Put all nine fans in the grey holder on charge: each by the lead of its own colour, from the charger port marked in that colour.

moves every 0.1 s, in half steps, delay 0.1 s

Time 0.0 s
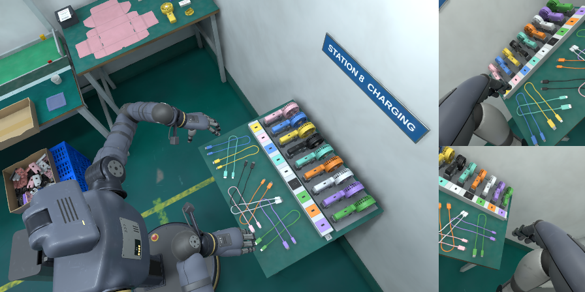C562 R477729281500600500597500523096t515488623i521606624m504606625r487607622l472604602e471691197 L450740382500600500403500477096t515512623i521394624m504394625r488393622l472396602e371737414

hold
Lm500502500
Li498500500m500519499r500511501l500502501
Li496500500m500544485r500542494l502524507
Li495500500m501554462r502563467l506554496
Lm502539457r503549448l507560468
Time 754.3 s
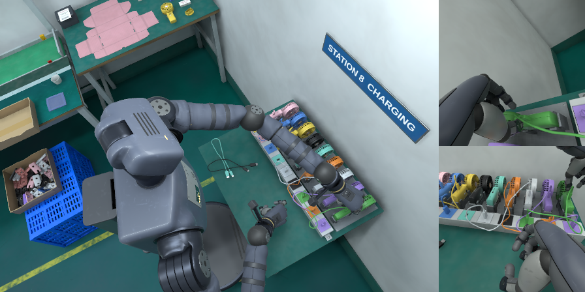C562 R511783324477582552594505534013t517527606i518566608m506544574r490540566l478540559e481739210 L583775315521598501426515566009t515470625i515437626m507456575r490460566l479460558e498713383

R492504551495466513500 L496456505l500501501
R491504553495466511500e571484547 L494452508
R491504553499464508500 L487450516
R494504552500464506500 L480452526
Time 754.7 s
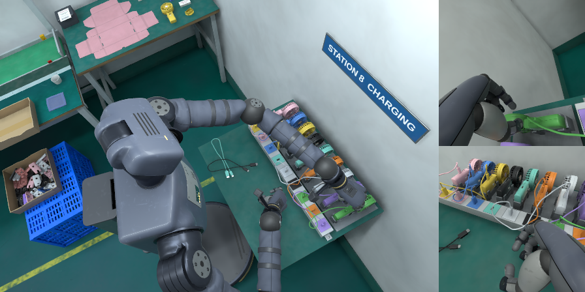C562 R508784335457581540581515557013t517527606i518566608m506544574r490540566l478540559e497737220 L582765316521598501427515566008t515470625i515437626m507457575r490460566l478461560e499710387

R492506551501464503500 L472466536e488482554
R492506551502464501500 L467482543
R492506551503464497500 L465498546
R492504551504464495500 L467506543
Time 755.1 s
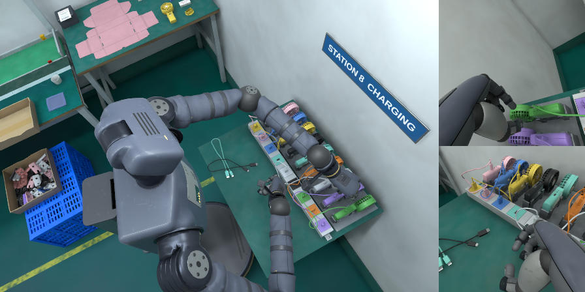C562 R506786346447580527562515577013t517527606i518566608m506544574r490540566l478540559e509733233 L576759325521598501426515566008t515470625i515437626m507457575r490460566l478461560e496706398

R491506546506464492500 L471506538
R492506544505466489500 L475502533
R492506544505466487500 L478494528
R491506542506466485500 L482490523
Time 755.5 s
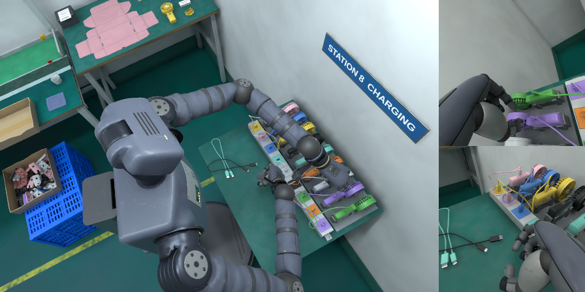C562 R504787356446583515540509591013t517527606i518566608m506544574r490540566l478540559e515731246 L570760333521598501426515566008t515470625i515437626m507457575r490460566l478461560e491707408

R492508540505468483500 L489494515
R494510541503470482500 L496498505
R493510538504470480500
R493510536502470479500
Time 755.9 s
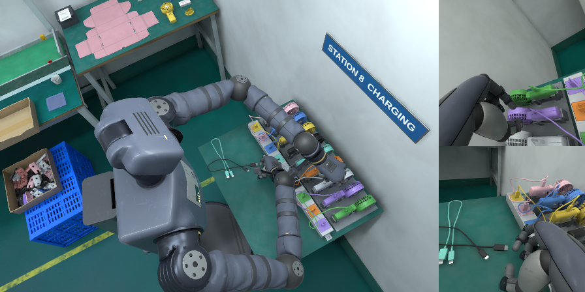C562 R503789365455589506517502599013t517527606i518566608m506544574r490540566l478540559e517730258 L568759335521598501426515566008t515470625i515437626m507457575r490460566l478461560e488707412

R493512536503470477500
R492516534502472479500
R494528530501478483500
R495534526499486487500
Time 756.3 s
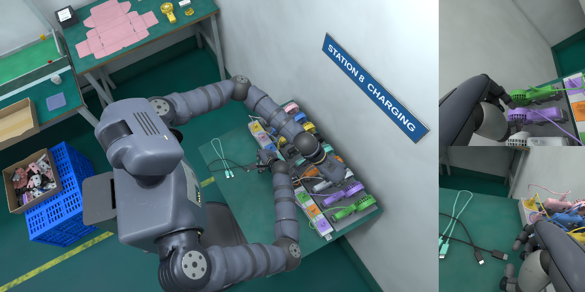C562 R502793372469595499495500600013t517527606i518566608m506544574r490540566l478540559e516729270 L568759335521598501426515566008t515470625i515437626m507457575r490460566l478461560e488707411

R496522516
R498508506501498498500
hold
hold
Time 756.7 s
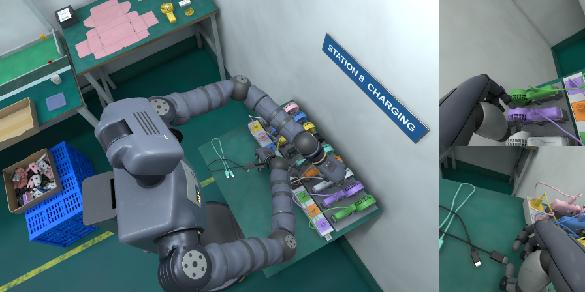C562 R502797375473596497490500600013t517527606i518566608m506544574r490540566l478540559e514730276 L568759335521598501426515566008t515470625i515437626m507457575r490460566l478461560e488707411

R490516502500502496500e498500504
R481534505501504492500
R480538507500504494500
R485534505
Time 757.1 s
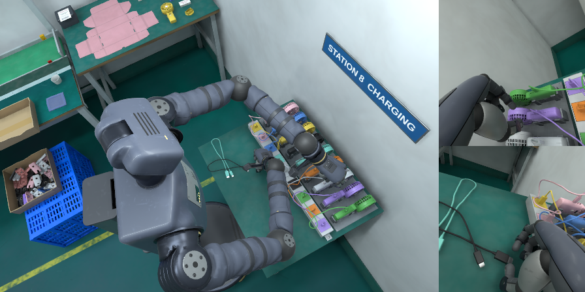C562 R499802376476597498492500600013t517527606i518566608m506544574r490540566l478540559e513731277 L568759335521598501426515566008t515470625i515437626m507457575r490460566l478461560e488707411

R490526502
R496520500
R500512500
hold
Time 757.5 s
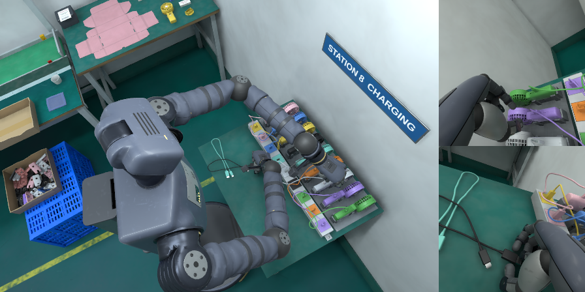C562 R498807376477597498492500600013t517527606i518566607m506544574r490540566l478540559e510733279 L568759335521598501426515566008t515470625i515437626m507457575r490460566l478461560e488707411

Rt500500501
hold
Rt500504501i500497501
Rt500505501i500496501
Ri500495500
Ri501495500
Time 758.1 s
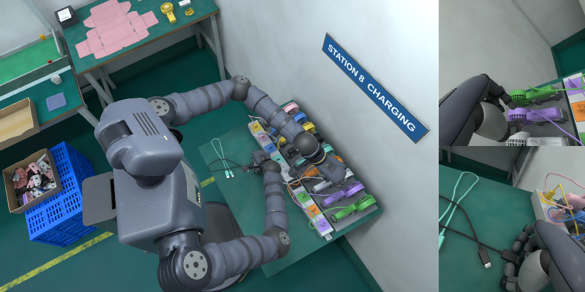C562 R498807376477597498492500600010t518529606i518564608m506544574r490540566l478540559e510733279 L568759335521598501426515566008t515470625i515437626m507457575r490460566l478461560e488707411

Rt500502500i501495500
Rt499502500i500497500
Rt500500499i500499499
Rt500502498i500497498m500500498r500501498l501500498
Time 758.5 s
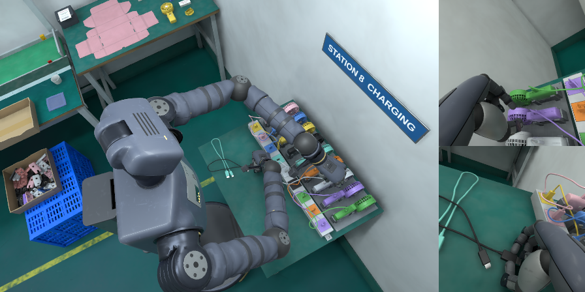C562 R498807376477597498492500600006t518531606i518559608m506544574r490540566l478540559e510733279 L568759335521598501426515566008t515470625i515437626m507457575r490460566l478461560e488707411

Rt500505498i501495497m500500497r500500497
R501504498500500500500m500500497r500500497l501500497
Ri501494498m500500497r500500497
Rt500505498m500500497r500500497l500500498
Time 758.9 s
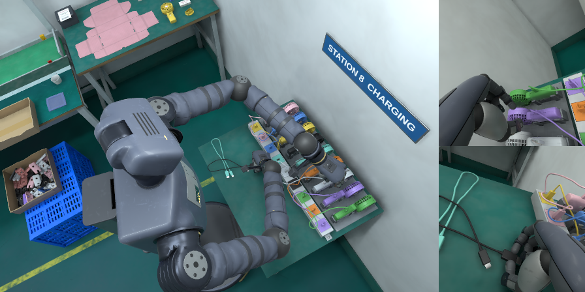C562 R498807376477597499492500600005t518532606i518560607m507544571r490540563l479540556e510734279 L568759335521598501426515566008t515470625i515437626m507457575r490460566l478461560e488707411

Ri501493497m500500497r500500497l500500498
R501500498t500506497i501492496m500500497r500500497l500501498 L498498506
R502486494t501511494i503487493m500500497l500501498 L484488522500498496500
R505468489502500501500m500500497r500501498l500501498 L468474541500496489500
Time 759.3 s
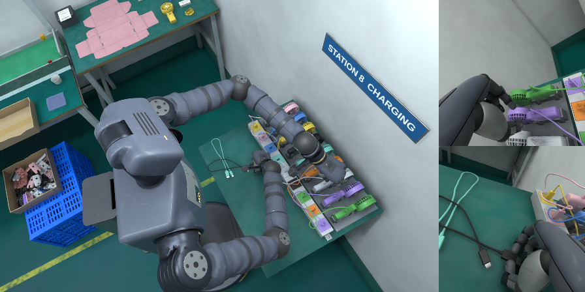C562 R498807376477597498492500600004t518533606i518560608m507544567r490540559l479540554e510734279 L567758336521598501426515566008t515470625i515437626m507457575r490460566l478461560e488707412

R513452475508502508500t500507497i500491495m500500497l500501498 L444470550502494484500
R521448461515502517500t500505498i497493496m500501498r499501498 L426470547503492477500
R526454448520502526500t501506497i498492495l500501499 L411480536505490474500e420524557
R527460442523502529500t501507496i501490495r500501499 L403488524503490471500
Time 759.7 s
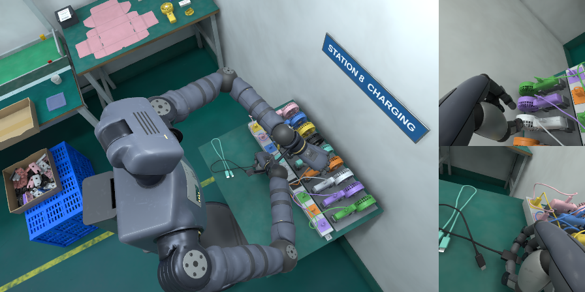C562 R501797370469595506494492599004t518533606i519559608m507545563r490541557l478542552e514732269 L554752346535594504426525562008t515470625i515437626m507457575r490460566l478461560e476709424

R527466440524504530500t501509495i502489494r500502499 L400498512503490471500
R524472443524504530500t500511494i502488493 L398504505503488471500
R522476442524504530500t501512493i503486492 L397510498504488469500
R519478443525502528500t501514492i503485491 L399514492505488467500e414556494
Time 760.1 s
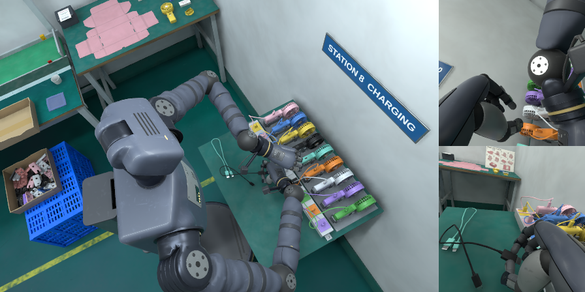C562 R506789358450583523500473596005t519533606i518559608m507545563r490543556l478542551e511736252 L533751349554583510428540557008t515470625i515437626m507457575r490460566l478461560e457718431

R517480444525502528500 L399520488504488469500e415556486
R512482446524504530500 L401526482504488469500e414556477
R500482448521504526500 L404532481505486467500e415554469
R487482458519502521500 L405536478506486466500e422550463
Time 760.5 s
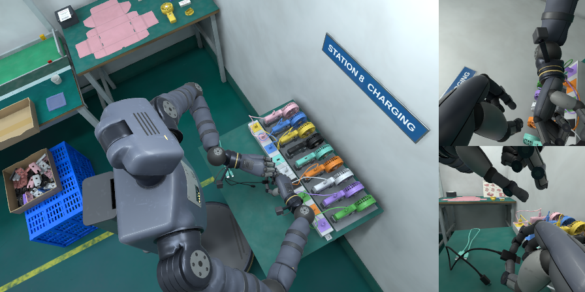C562 R509784346435565539511457590004t519533606i520559608m507545563r490543556l478542551e503741242 L512755347571568518435555552008t515470625i515437626m507457575r490460566l478461560e437730429

R489488476510500513500 L412542476506488466500e435546458
R497496492502500505500 L425548477506488466500e449542455
Rt500509495i500489493m500500499 L453554483504488469500e471536455
Rt500505497i499493496l500500499 L480556490503490473500e491530459
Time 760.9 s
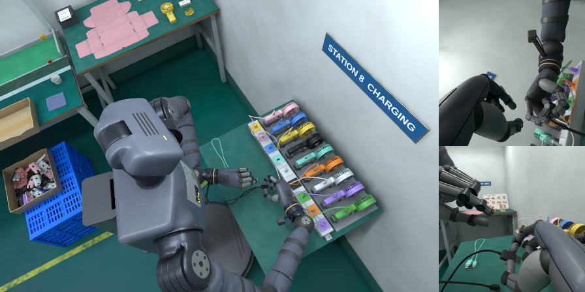C562 R507781342431558543515452587004t519533606i520559608m507545563r490543556l478542551e499743238 L494763342584547527446568549008t515470625i515437626m507457575r490460566l478461560e423740420

L509544499e507518477
L525530508502498496500
L522514509
L507504503
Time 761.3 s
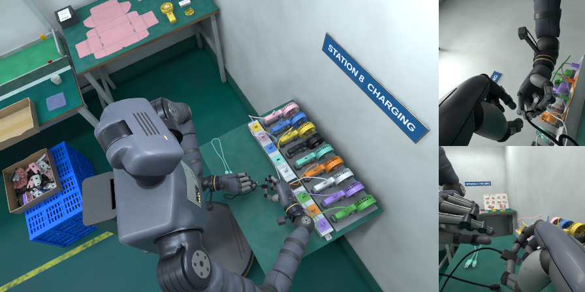C562 R507781342431558543515452587005t519533606i518560608m507545562r490543556l478542550e499743238 L497771343587538531451573548008t515470625i515437626m507457575r490460566l478461560e423744414

hold
hold
hold
hold
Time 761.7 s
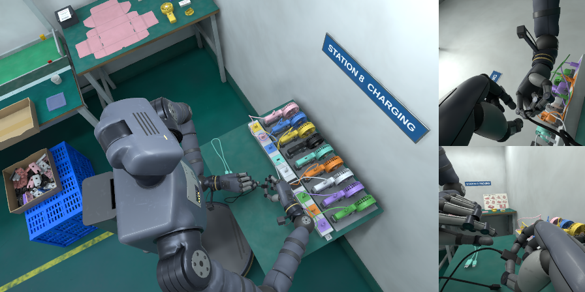C562 R507781342431558543515452587005t519533606i518560608m507545562r490543556l478542550e499743238 L497771343587539531451573548008t515470625i515437626m507457575r490460566l478461560e424744414

hold
hold
L500500500
hold
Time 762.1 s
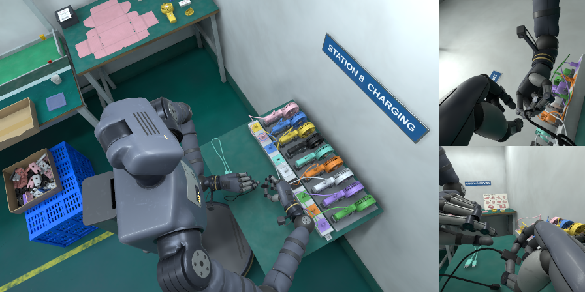C562 R507781342431558543515452587005t519533606i518560608m507545562r490543556l478542550e499743238 L497771343587539531451573548008t515470625i515437626m507457575r490460566l478461560e424744414

hold
hold
L506512492494504498500
L513522484489508495500
L522524488491506496500
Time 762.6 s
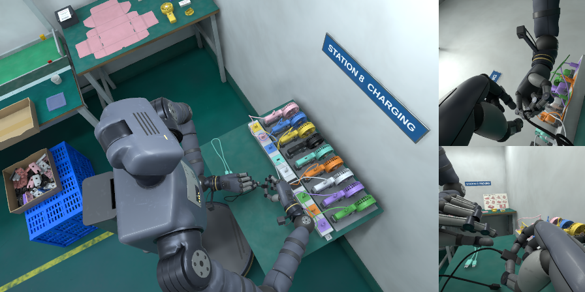C562 R507781342431558543515452587005t519533606i518560608m507545562r490543556l478542550e499743238 L497773342587538529452574547008t515470625i515437626m507457575r490460566l478461560e424745414

L528524495494504498500
L524518499496502498500
L517510501
L508506501
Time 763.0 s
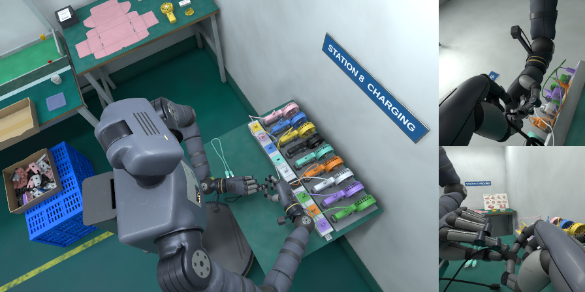C562 R507781342431558543515452587005t519533606i518560608m507545562r490543556l478542550e499743238 L503777340589538524455577545008t515470625i515437626m507457575r490460566l478461560e428746412

hold
L500500500
hold
Lt500495500i501505500
